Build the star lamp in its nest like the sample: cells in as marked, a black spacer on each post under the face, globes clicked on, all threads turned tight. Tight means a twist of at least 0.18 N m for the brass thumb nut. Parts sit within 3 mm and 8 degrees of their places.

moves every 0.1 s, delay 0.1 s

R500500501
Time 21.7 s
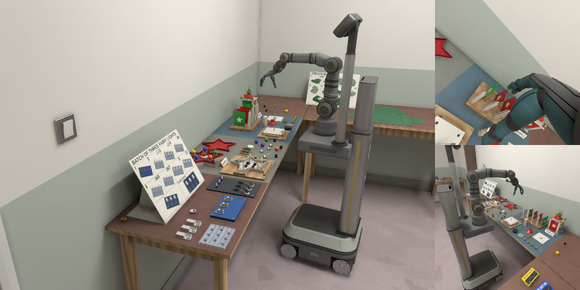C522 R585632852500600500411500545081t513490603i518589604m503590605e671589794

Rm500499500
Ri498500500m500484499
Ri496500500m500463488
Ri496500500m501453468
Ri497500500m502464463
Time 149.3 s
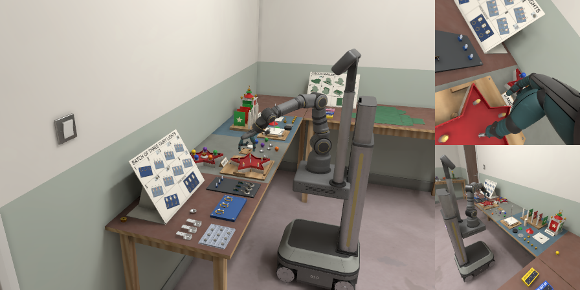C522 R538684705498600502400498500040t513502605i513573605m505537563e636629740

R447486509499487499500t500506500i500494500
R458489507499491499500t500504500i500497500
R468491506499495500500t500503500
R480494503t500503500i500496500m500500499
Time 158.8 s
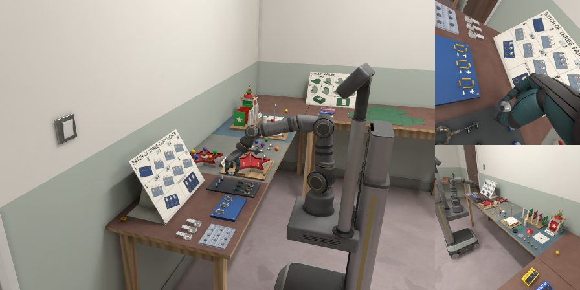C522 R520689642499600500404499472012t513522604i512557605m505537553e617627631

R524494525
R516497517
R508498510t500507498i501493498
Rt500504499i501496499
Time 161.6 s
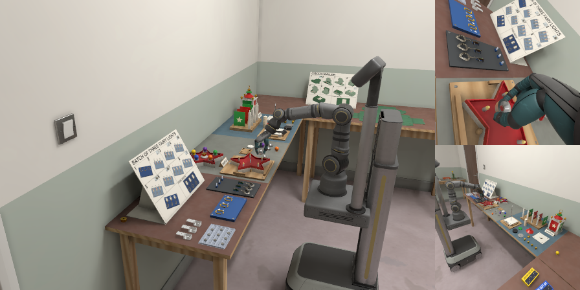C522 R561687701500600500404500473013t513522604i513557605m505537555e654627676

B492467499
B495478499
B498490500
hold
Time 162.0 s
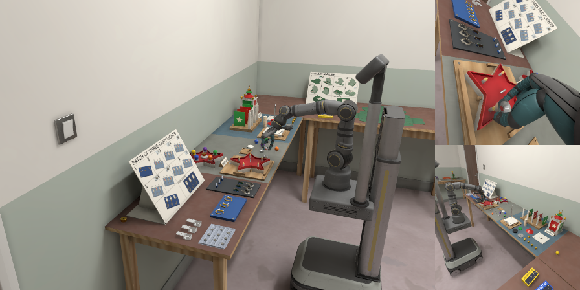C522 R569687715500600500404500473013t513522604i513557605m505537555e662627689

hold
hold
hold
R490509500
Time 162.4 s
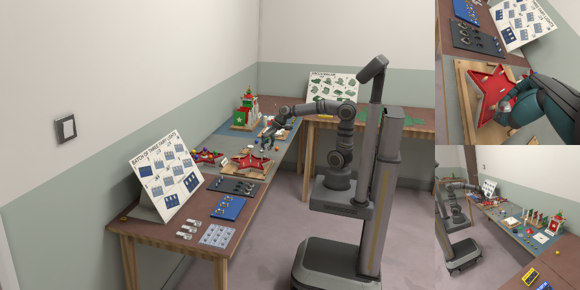C522 R569687714500600500404500473013t513522604i513557605m505537555e662627689

R481518500
R481523500
R487521500t501505499i500494499m500500501
R494514500i500495499
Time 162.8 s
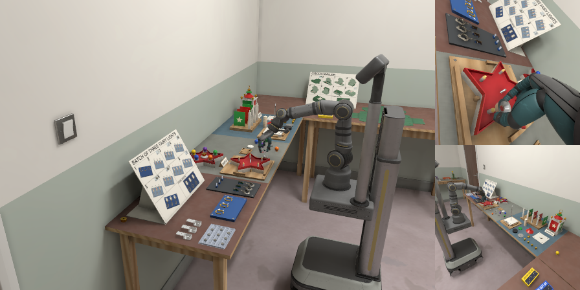C522 R564692714500600500404500473013t513522604i513557605m505537555e658627693

hold
hold
hold
hold
hold
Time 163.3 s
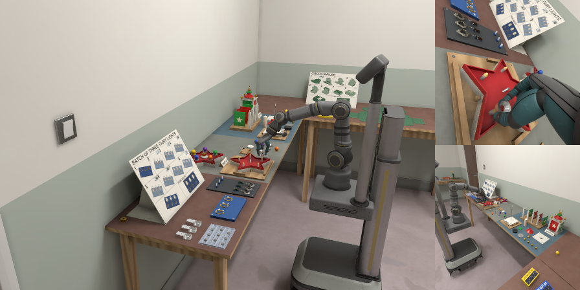C522 R563696714500600500404500473013t513522604i512557605m505537556e656627695

R500508501
R500516501
R500522501
R500520501t500503499i501496499
R500513501t500501500i500499500
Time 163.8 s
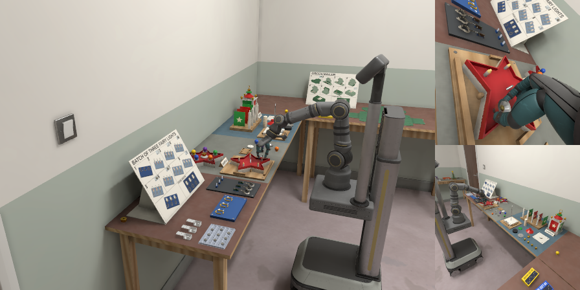C522 R563700714500600500404500473013t513522604i512557605m505537556e655628696

R500506501t500499500i500501500
Rt500499500i500501500
Rt500498500i500502500
Rt500497500i500502500
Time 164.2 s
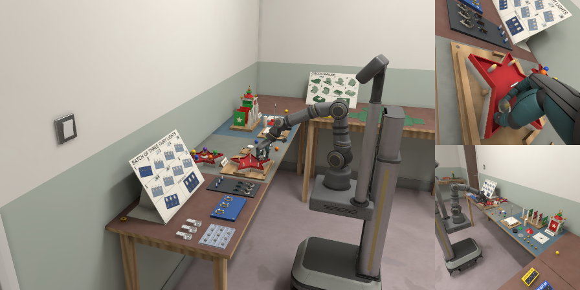C522 R563704714500600500404500473015t513521604i512559605m505537556e654628697

Rt500497500i500503500
Rm500499503
Rt500498500m500499504
Rm500500505
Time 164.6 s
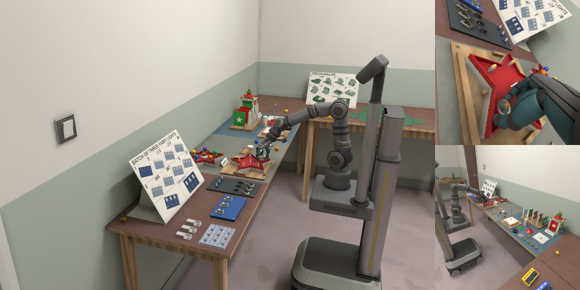C522 R563704714500600500404500473019t513518604i513562605m505537557e654628697

hold
Rm500500502
hold
Rm500500501
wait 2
R500485502t500497500i500503500
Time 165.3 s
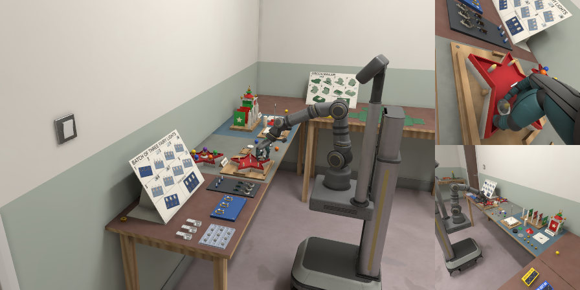C522 R563704714500600500404500473020t513517604i513562605m505537562e654628697

R501470506
R506465523i500502500
R512471543500499500500
R517484558
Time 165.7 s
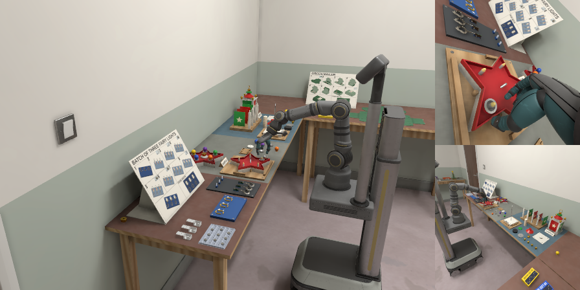C522 R564694719500600500404500473024t513514604i513565605m505537562e656627696

R518497563
R516511556
R513520545
R508524527501500500500
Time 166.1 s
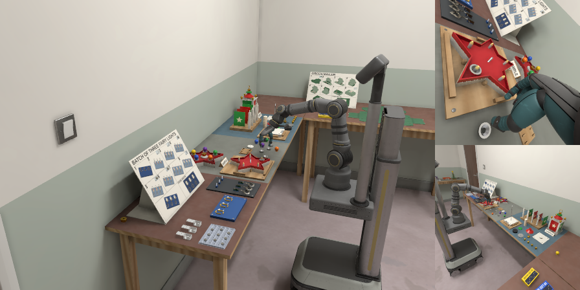C522 R570694741500600500404500472024t513514604i513565605m505537562e653628702

R503523513
R501516504
hold
hold
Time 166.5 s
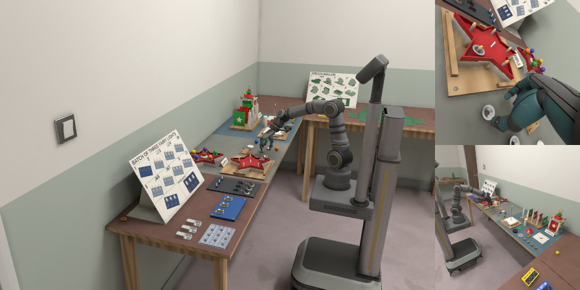C522 R572701746500600500404500472024t513514604i513565605m505537562e651629707

hold
R499511499
R499523499499500500500
R500530500
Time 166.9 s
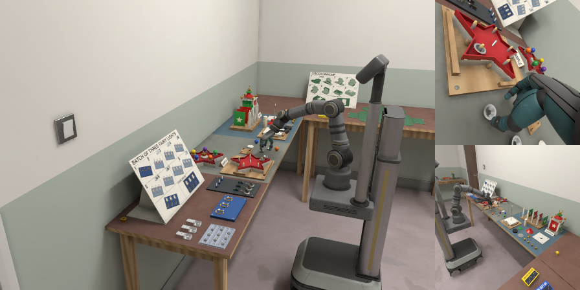C522 R572704746500600501404500472024t513514604i513565605m505537562e651629707

R500527501
R500517500
R500507500
hold
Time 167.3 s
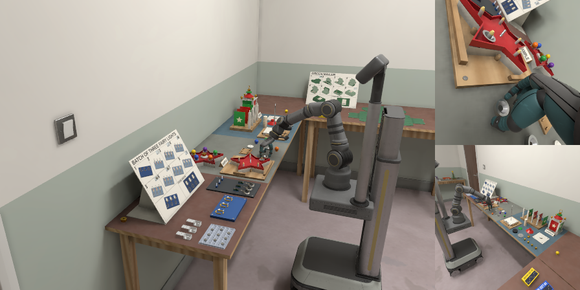C522 R572712746500600500404500472024t513514604i513565605m505537562e648631710

Rt500503500i500497500
Rt500505500i500495500
Rt500505500i500495500
Rt500504500i500495500
Rt500504500i500495500
